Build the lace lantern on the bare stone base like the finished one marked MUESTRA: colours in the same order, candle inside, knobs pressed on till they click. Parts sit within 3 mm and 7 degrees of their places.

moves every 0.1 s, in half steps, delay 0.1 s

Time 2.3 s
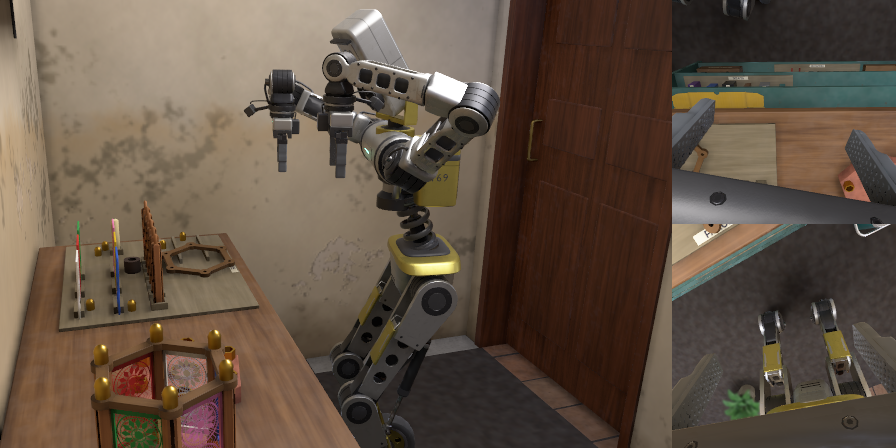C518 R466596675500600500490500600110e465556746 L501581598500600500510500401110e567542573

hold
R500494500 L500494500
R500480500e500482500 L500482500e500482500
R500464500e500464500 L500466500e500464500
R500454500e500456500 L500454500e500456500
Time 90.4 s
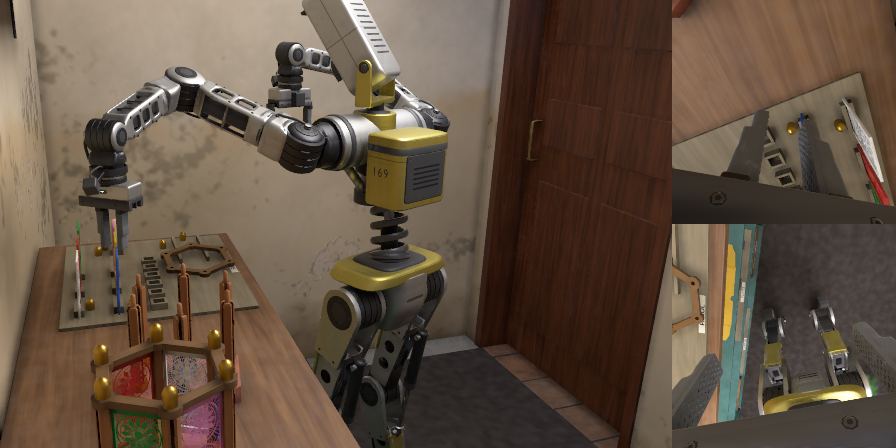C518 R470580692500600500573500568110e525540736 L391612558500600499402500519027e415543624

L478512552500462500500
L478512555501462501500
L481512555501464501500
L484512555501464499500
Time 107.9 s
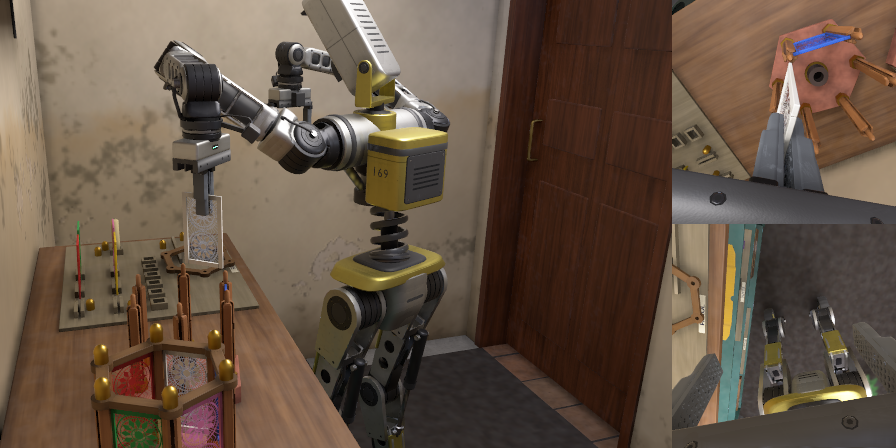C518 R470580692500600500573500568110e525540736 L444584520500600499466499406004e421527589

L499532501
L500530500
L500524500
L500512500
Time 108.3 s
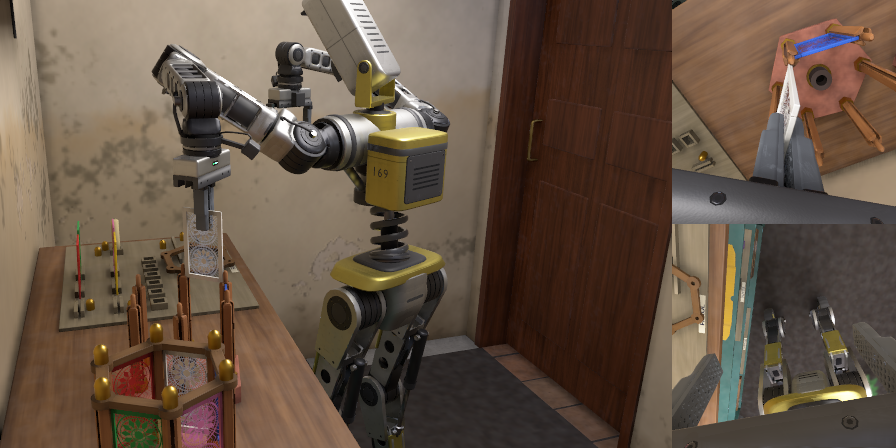C518 R470580692500600500573500569110e525540736 L443590520500600499466499406004e420529588

L500504500
hold
hold
L500514500
L500534500
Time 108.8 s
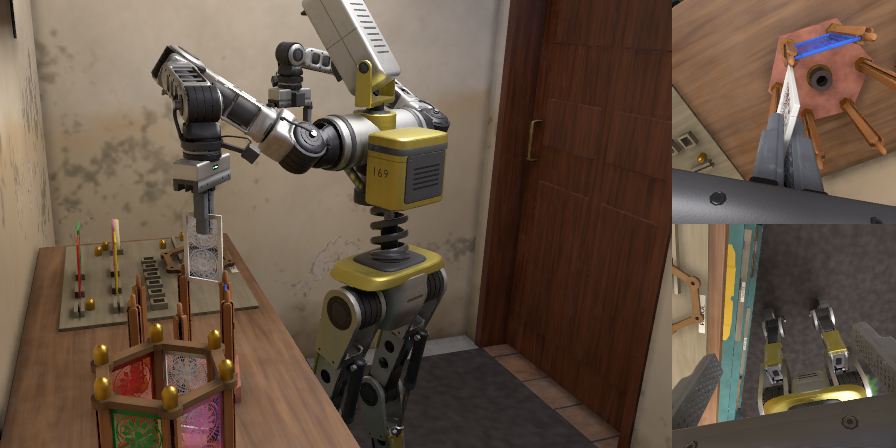C518 R470580692500600500573500568110e525540736 L443591520500600499466499406004e420529588

L500556500
L500574500
L500582500
L500580500
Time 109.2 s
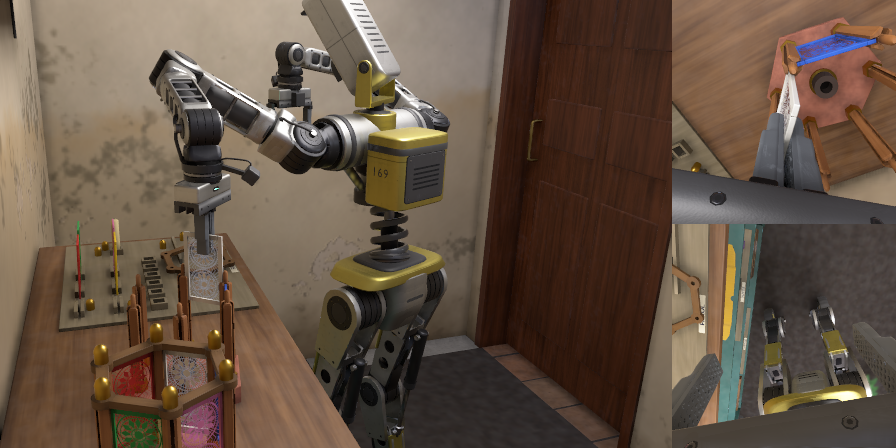C518 R470580692500600500573500569110e525540736 L443605520500600500466500406004e418533585

L500570500
L500558500
L500542500
L500526500
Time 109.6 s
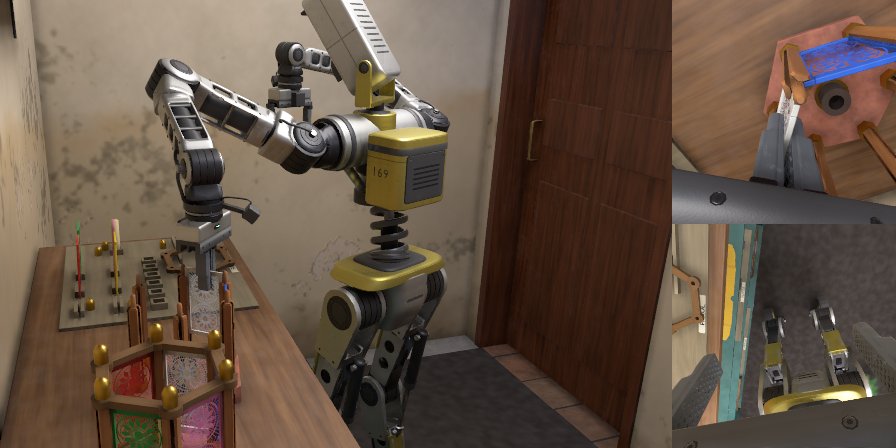C518 R470580692500600500573500568110e525540736 L443621520500600499466499406004e418536581

L500512500
hold
hold
hold
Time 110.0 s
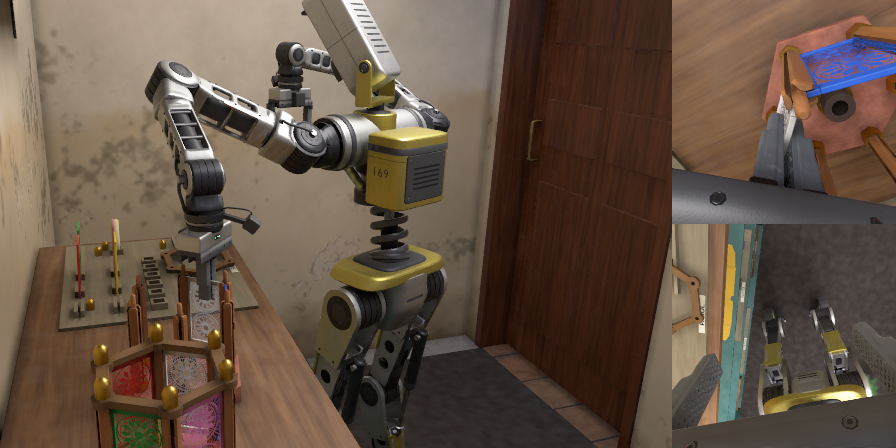C518 R470580692500600500573500568110e525540736 L443622520500600499466499406004e418536580

L499502501500500500519
hold
L500502500
hold
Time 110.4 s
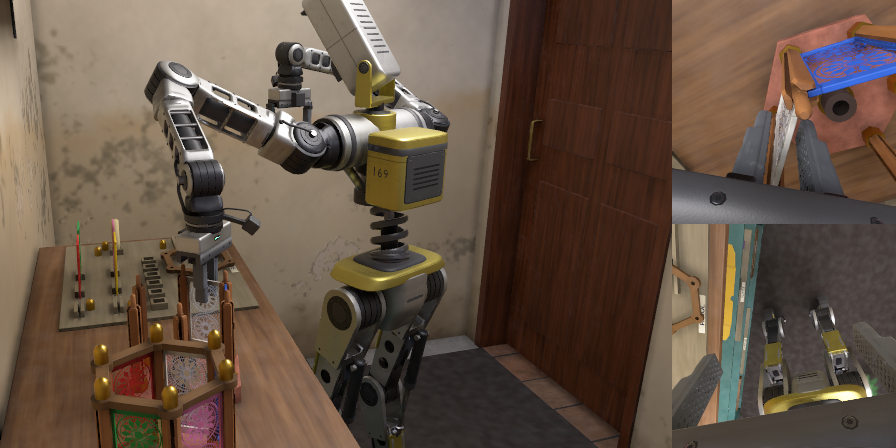C518 R470580692500600500573500568110e525540736 L443622520500600499466499406023e418536580

L500492500
L500476500
L499452501
L497426503
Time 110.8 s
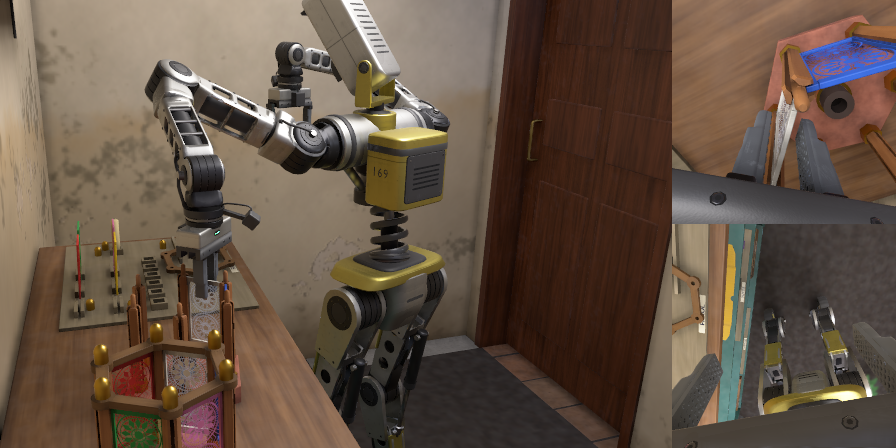C518 R470580692500600500573500568110e525540736 L443615521500600499466499406023e418535583

L490424513500504500500
L477444528500508500500
L462468547500514500504
L448488564501520499500e503480575
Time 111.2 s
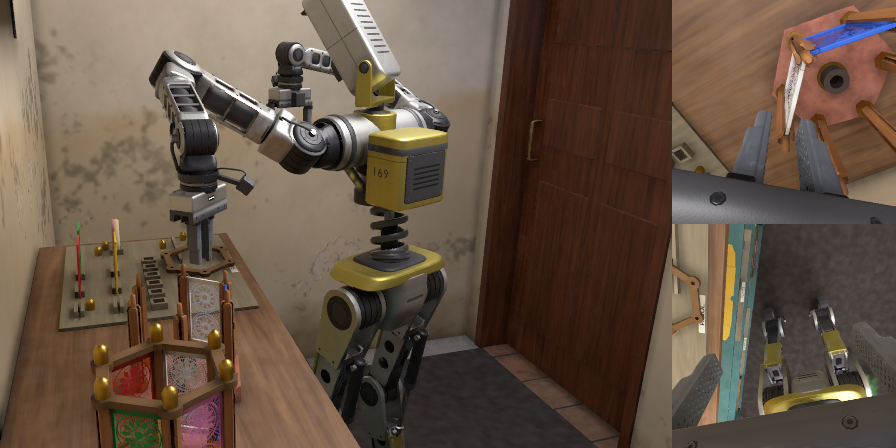C518 R470580692500600500573500568110e525540736 L437604528500600499459499409027e418531594

L439500575501522499500
L438508580501524501500
L435512580501524501500
L435514580500524500500
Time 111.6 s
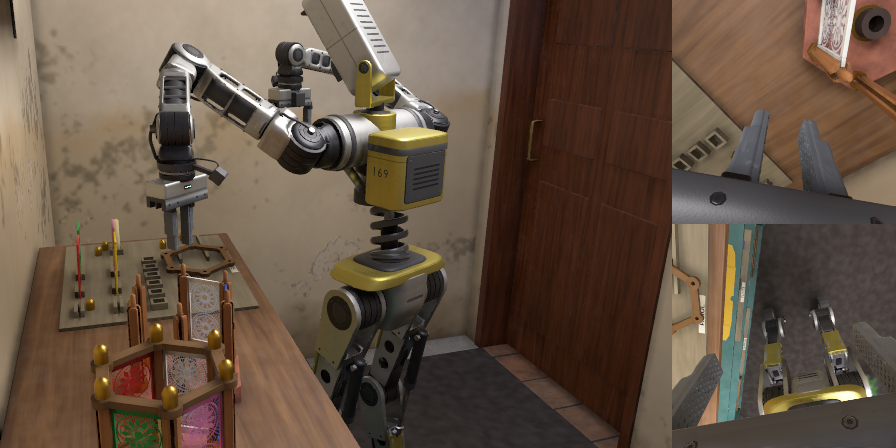C518 R470580692500600500573500568110e525540736 L424605544500600499445499417027e419529612

L436514581500524500500
L438514580500524500500
L436516578501524501500
L435516580501524501500
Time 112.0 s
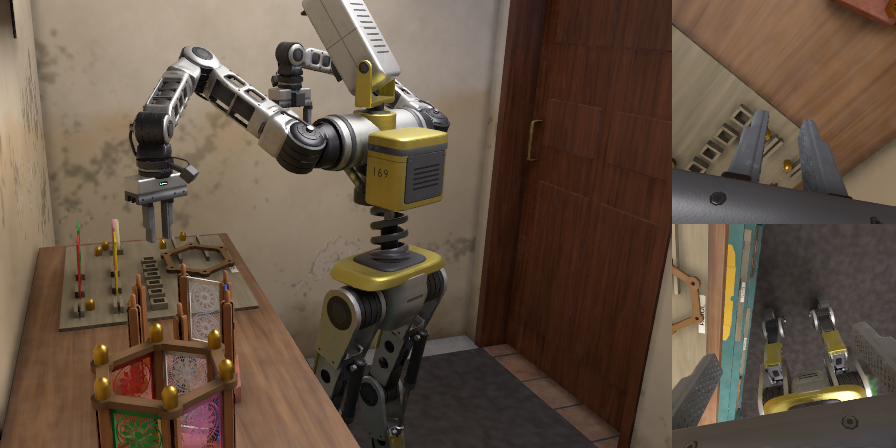C518 R470580692500600500573500568110e525540736 L410609562500600499430499429027e423532629

L435514580500524500500e520510553
L436514578500524500500
L436514578501524501500
L436514578503524500500
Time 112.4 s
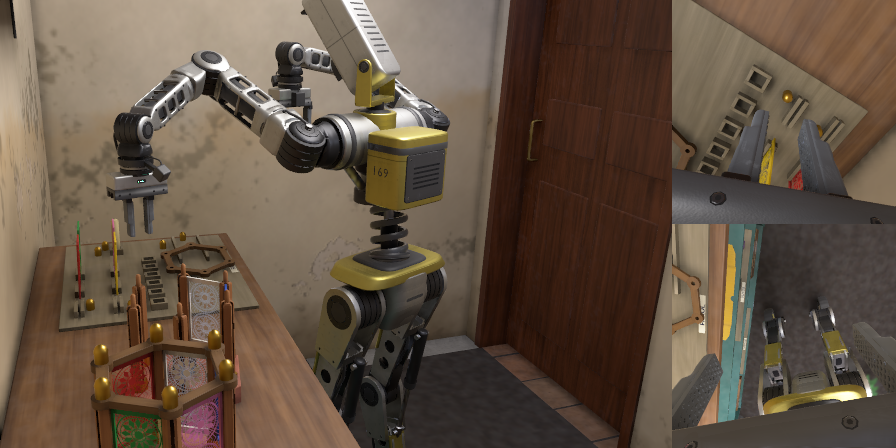C518 R470580692500600500573500568110e525540736 L394612581500600499417499445027e427535641

L435514580500522500500
L435514580500522500500
L438516577501524501500
L441520574501522501500e503518514
